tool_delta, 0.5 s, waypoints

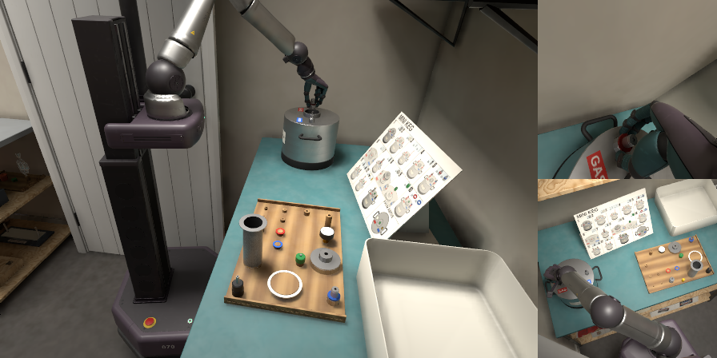R 197 400 1291, -1 100 0, 84 1 54, 23, tips 15 27 124, 24 64 125, 6 64 126, -10 40 57, -21 40 52. Base. Camera 1394, 2 51 86, 100 -4 0

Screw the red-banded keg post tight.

R500500501500499419506t500497500i499503499m500503499r500499501l500500501 B500500500
